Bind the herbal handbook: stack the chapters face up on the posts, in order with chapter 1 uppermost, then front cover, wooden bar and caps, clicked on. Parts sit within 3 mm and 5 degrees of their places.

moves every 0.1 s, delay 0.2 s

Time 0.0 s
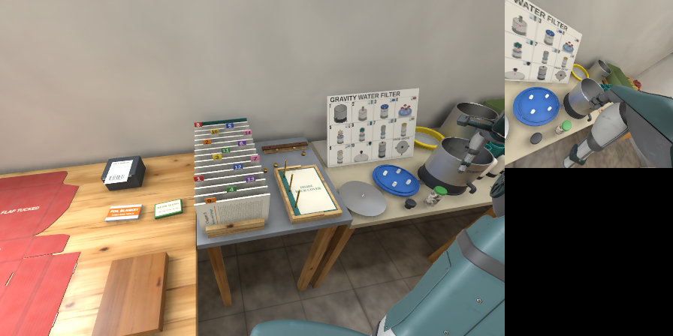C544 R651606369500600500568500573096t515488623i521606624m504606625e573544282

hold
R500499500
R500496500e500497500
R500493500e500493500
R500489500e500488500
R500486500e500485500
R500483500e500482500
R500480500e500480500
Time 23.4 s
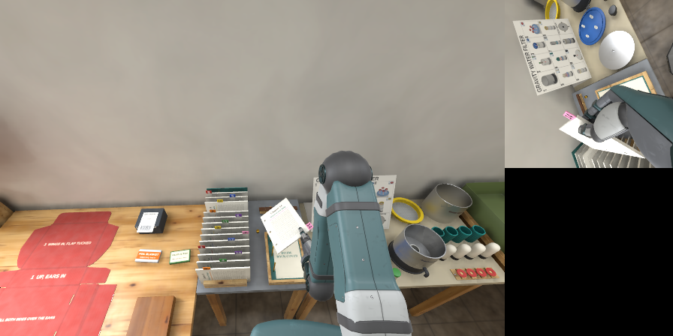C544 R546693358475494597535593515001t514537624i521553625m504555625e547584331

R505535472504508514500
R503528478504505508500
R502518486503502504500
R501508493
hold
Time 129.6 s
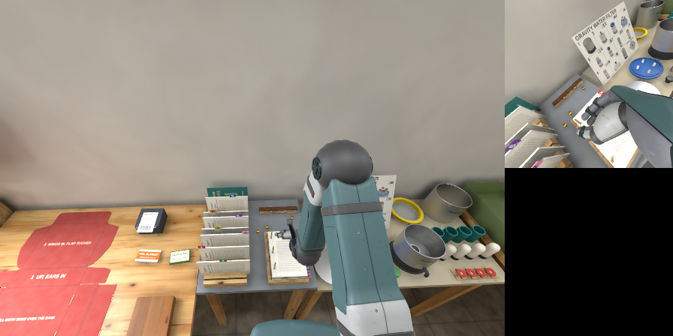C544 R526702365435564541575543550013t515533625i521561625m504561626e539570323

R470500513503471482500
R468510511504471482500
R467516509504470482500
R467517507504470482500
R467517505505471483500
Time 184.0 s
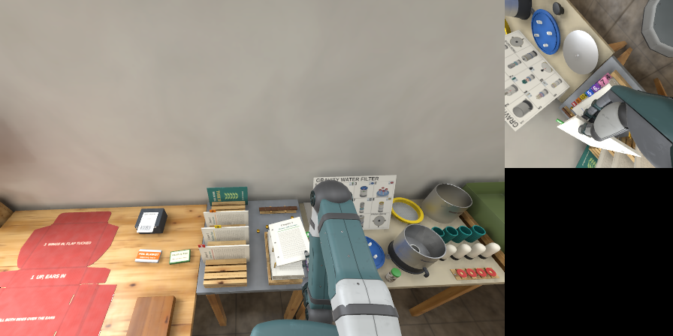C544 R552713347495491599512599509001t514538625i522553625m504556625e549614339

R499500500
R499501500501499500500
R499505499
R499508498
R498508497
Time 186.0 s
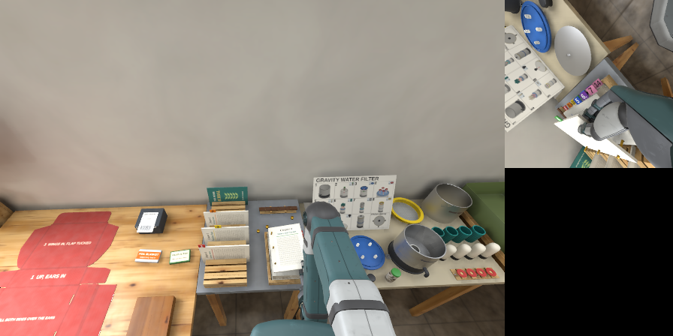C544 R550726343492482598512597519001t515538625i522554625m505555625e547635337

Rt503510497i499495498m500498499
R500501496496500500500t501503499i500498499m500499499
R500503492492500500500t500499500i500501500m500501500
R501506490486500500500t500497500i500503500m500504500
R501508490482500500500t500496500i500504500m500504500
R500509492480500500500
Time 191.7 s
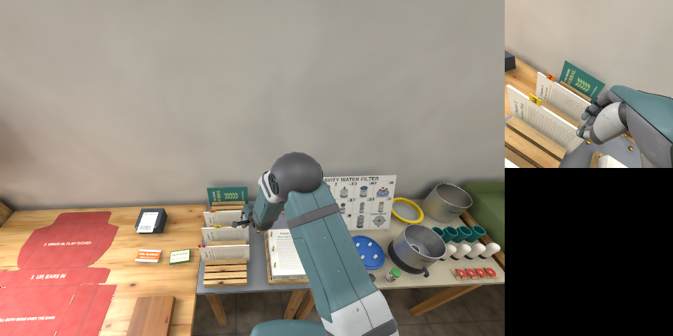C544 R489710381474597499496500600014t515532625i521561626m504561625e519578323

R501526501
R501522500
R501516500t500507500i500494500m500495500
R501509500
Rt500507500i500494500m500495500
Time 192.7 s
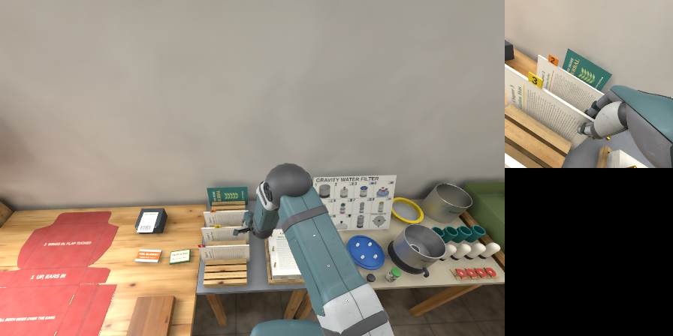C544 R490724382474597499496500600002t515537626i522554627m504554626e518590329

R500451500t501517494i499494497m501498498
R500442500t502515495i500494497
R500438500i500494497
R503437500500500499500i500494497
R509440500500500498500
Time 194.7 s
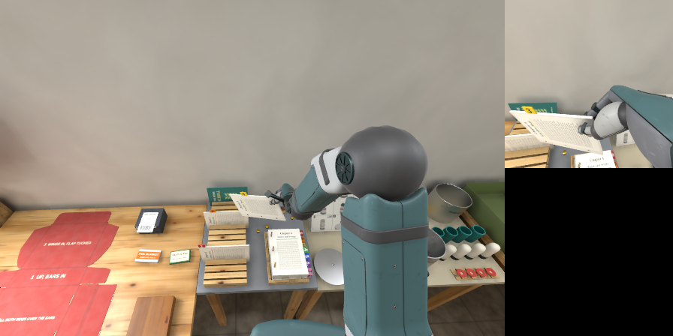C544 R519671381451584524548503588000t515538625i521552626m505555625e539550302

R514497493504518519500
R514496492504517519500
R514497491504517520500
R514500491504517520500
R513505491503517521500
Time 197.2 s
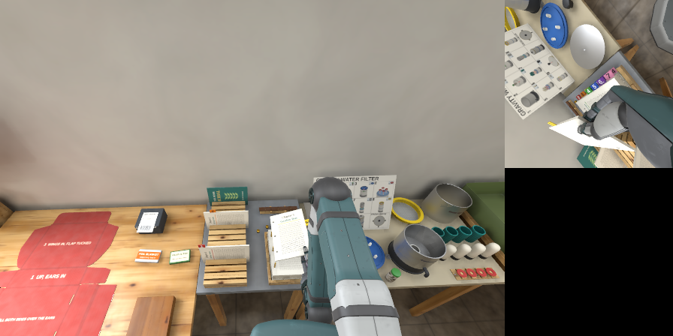C544 R550709347491485599513598516001t515537625i522552626m504556626e547614339

hold
hold
Rt504516495i499495497m501496498
hold
R499500501
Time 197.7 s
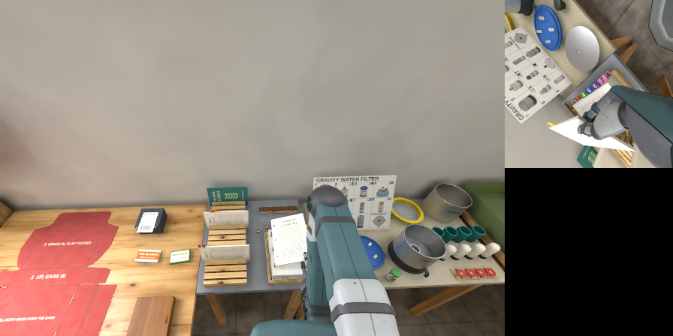C544 R550712345493484598512598517001t515537625i522552626m504556626e548620339

hold
hold
hold
R499498500496500500500
R498495500491499500500
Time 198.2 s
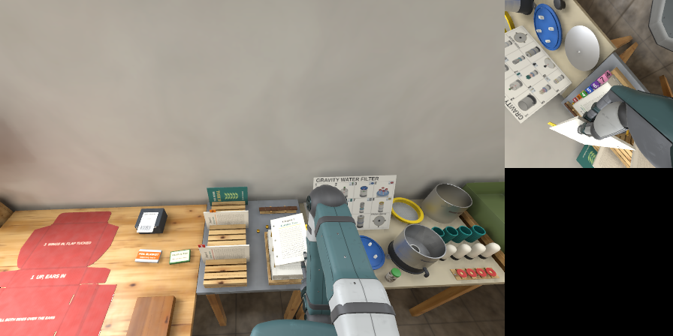C544 R550712345493484598512598517001t515537625i521552626m504556626e547619339

R497494500488499500500
R497494500489499501500
R498496500493500501500
hold
hold
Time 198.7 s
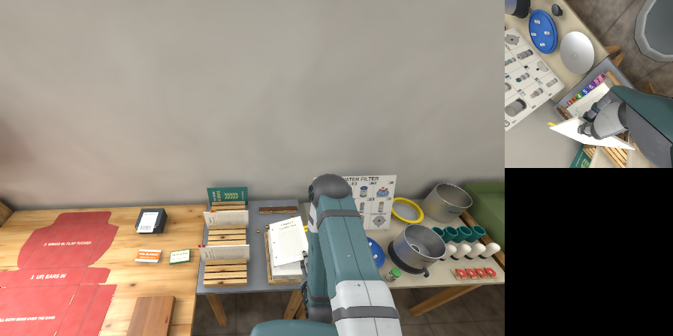C544 R549711345492499600511599502001t515538625i521552626m504556626e546608338

R499505499500499500500
R499510498
R498510496
R497506496500499500500
R496504496
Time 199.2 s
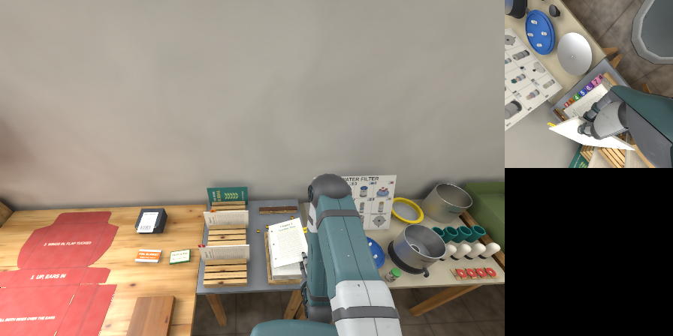C544 R549713344491501600512599500001t515538625i521552626m504556626e546608338

R496503498500499500500
R499502501
R503502503500501500500
R504508502502501500500
R503514499504501500500
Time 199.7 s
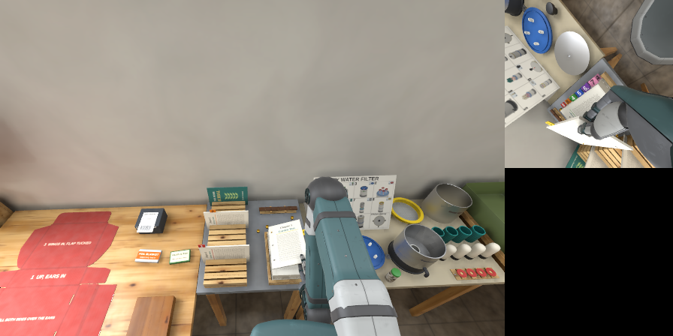C544 R547715344490501599512599500001t515538625i521552626m504556626e545611339

R502518497505501500500
R502519497506501500500
R503519497506501500500
R503518497505501500500
R502511497
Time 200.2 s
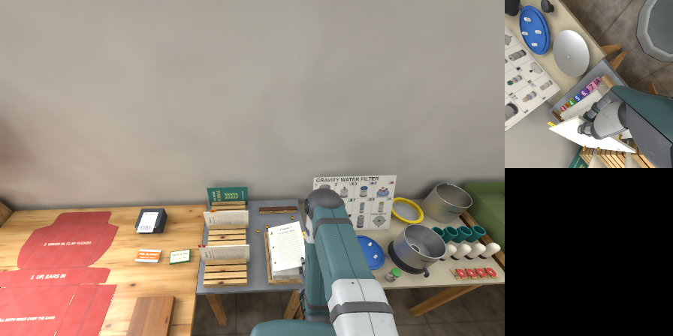C544 R549723343491493599512599508001t515538625i521552626m504556625e546622339

hold
R500501499
hold
Rt503512496i500499499m500498499
R501500496t501504499m500499500
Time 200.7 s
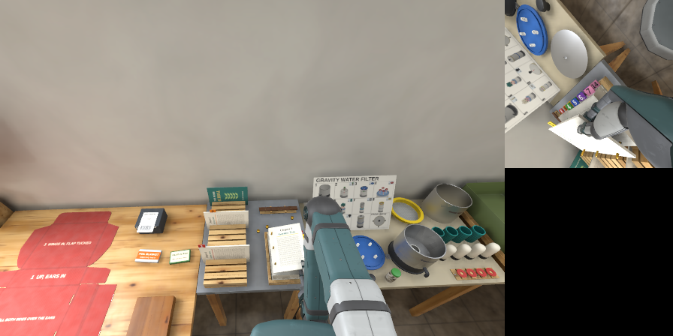C544 R549726342492490599512599510001t516537625i521552626m504555625e547630338

R501500493t500499500i500501500m500501500
R501503490494500500500t500497500i500504501m500503500
R501506489486500500500t500496500i500506501m500505500
R500510492481500500500t500496499i500511501
R500511494481500501500t500499499i500509498m500502500
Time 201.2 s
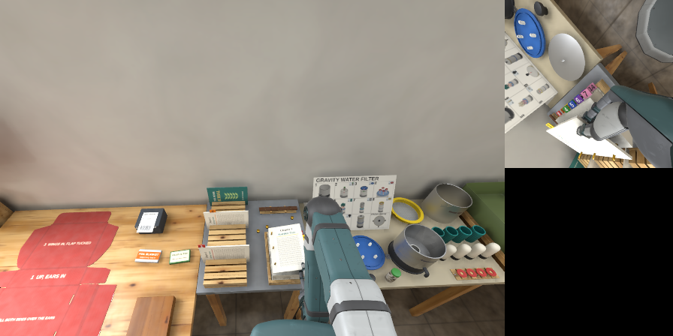C544 R549727340492496600512599505005t516534626i521553626m504557625e547630338

R500508496484500501500t500501499i500510497
R501504496489500500500t500500499i500507496m500503500
R501499486494500500500i500505498
R501497476i500499501m500502500
R501497480i500496501
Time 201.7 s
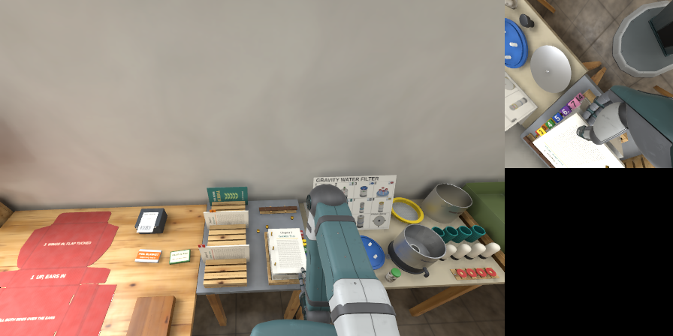C544 R550732336492522597512597479014t516533624i521564624m504560625e547618339

Ri500496501
hold
hold
R501485505500494494500
R501471511500488488500
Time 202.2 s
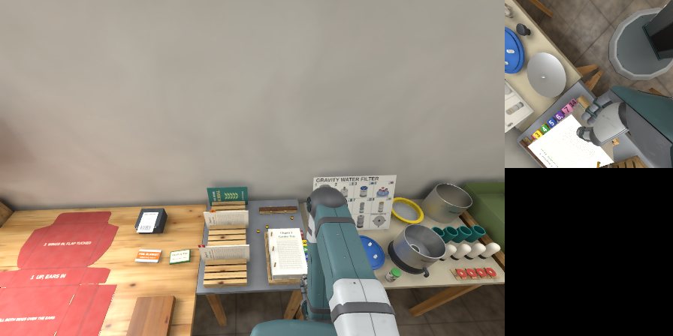C544 R550731330493523597511597478014t516532624i521561625m504561625e548621339

R499466519500481483500m500499500
R496471525499477481500
R490481534499475480500
R485489540499473480500t500501500
R482492543500472480500
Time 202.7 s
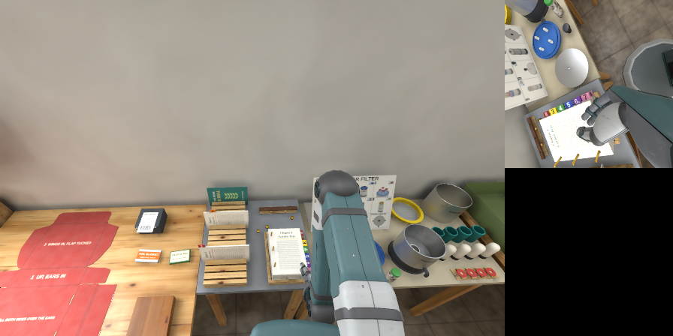C544 R548719338472529592540590484013t516532624i521561625m504561625e549604338

R480491543500473480500
R479488542500473481500
R478485541500473481500
R478482540500472481500
R477480538501472481500
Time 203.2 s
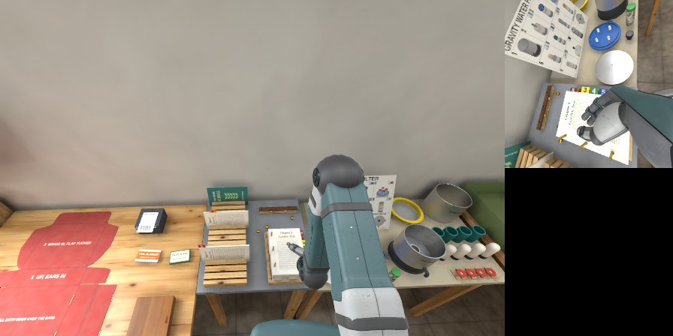C544 R537714359445544571570570511012t516533624i521561625m504560625e544588333

R476476536501472481500
R476474534501472481500
R475472532502472481500
R475473530502472481500
R472480529502472482500
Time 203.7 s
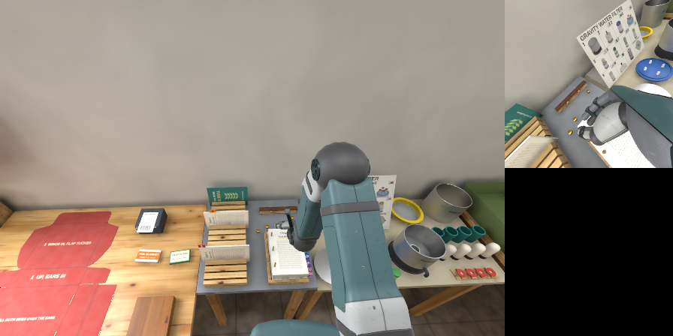C544 R525704377436564542575544549012t516533624i521561625m504560625e540574325

R470490528502472482500
R467503527503472482500
R465511527504472482500
R463516525504472483500
R463517524504472483500
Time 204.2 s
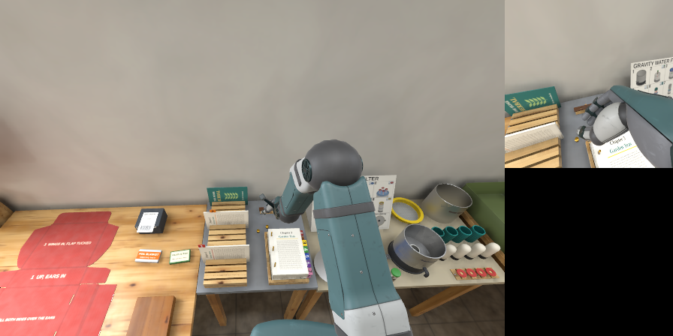C544 R511699390446583514552520583012t516533624i521561625m504560625e534570322

R463517521505472483500
R464516519505473484500
R468513515505476486500
R475510511504481489500
R485506506502489493500
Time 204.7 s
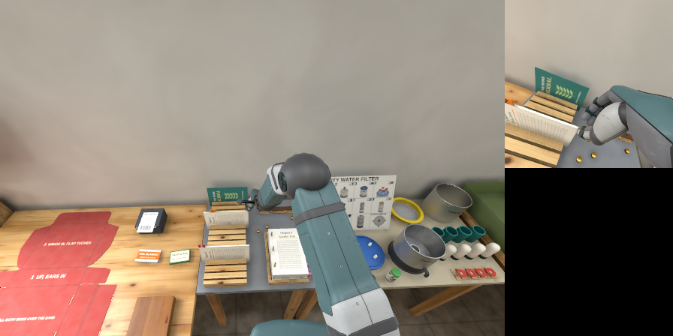C544 R493708401470595500510503599012t516533624i521561625m504560625e525582327

hold
hold
hold
hold
R500511500
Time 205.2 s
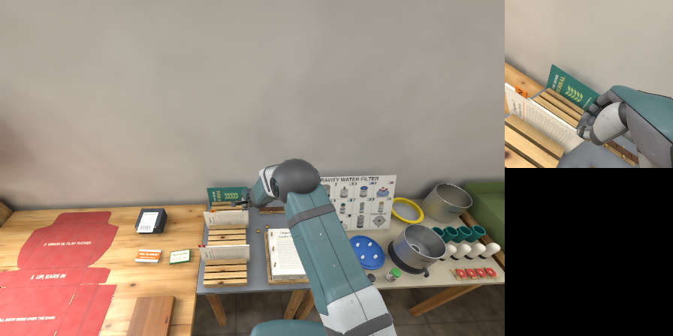C544 R488710403478597499496501600012t516533624i521561625m504560625e521587328

R501521499
R501528498500500500500
R501526499
R501522499
R501517499t500504500i500496500m500495500
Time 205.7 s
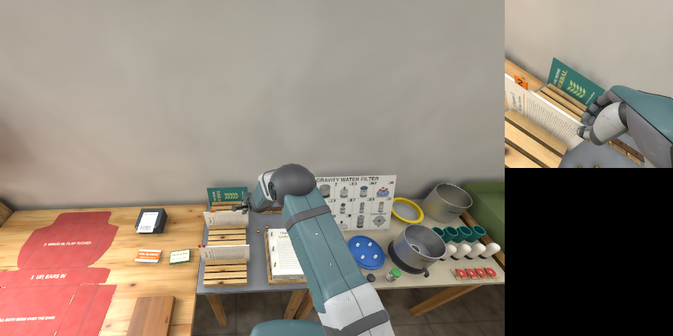C544 R489718403478597499496500600012t516533624i521561625m504560625e520592330

R500509500
R500503500i500496500m500495500
Rt499503500i500496500m500495500
Rt499503500i500496500m500495500
Rt500499500i500495500m499500500
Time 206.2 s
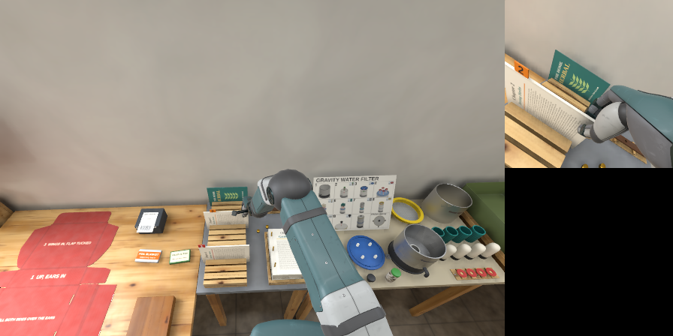C544 R489724403478597499496500600004t516537624i521557625m504556625e520598332

Rt500501500m500499499
Rt500505499i500499499m500498499
Rt501510497i500497498m500496498
Rt501512496i500495497m500496498
R500498500
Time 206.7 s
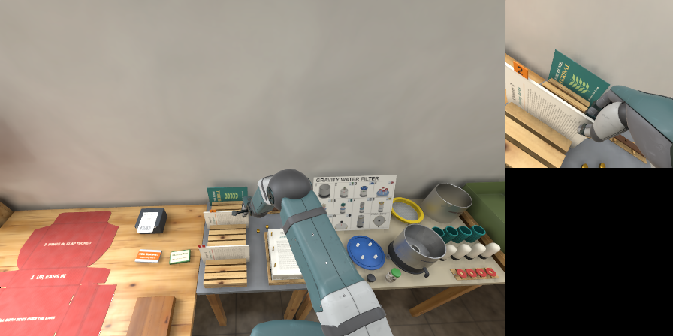C544 R489724403478597499496500600002t515537625i521554625m504554626e520598332

R500489500m501495498
R500476501
R500461501
R500450500
R500442500
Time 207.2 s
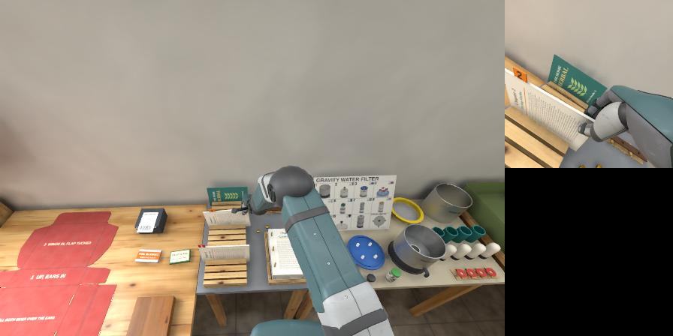C544 R489718403478597499496500600001t516538624i521554625m504554625e520594331

R501438500
R504438500500500499500
R510441500
R522450500500500497500
R535458501500500495500
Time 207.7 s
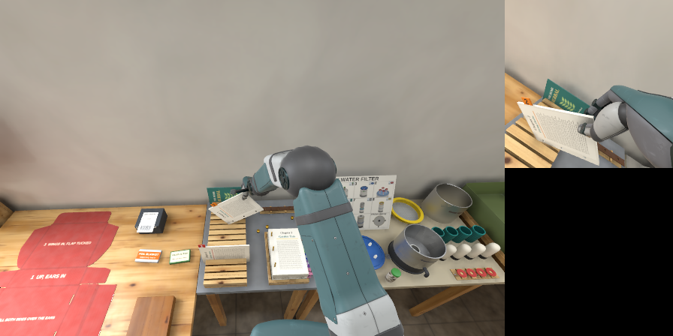C544 R490688403478598499496500600000t516538624i521554625m505553625e524573321

R544468501500502495500
R546477500500504497500
R537487497501509502500
R527496495502514507500
R518502492502518512500
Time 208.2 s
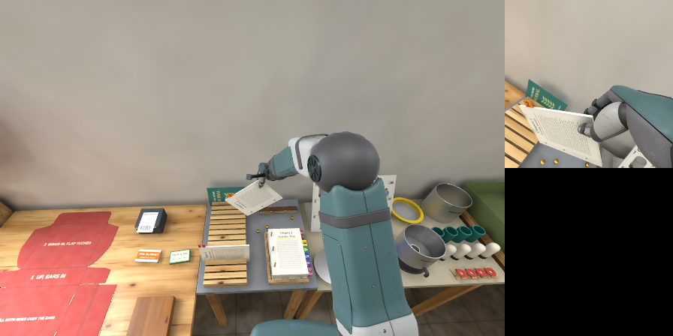C544 R509671403484599501500499600000t516538624i521554625m505553625e533559312

R514505490503519515500
R512504489503520517500
R511503488504520517500
R512502487504520518500
R512502486503519518500
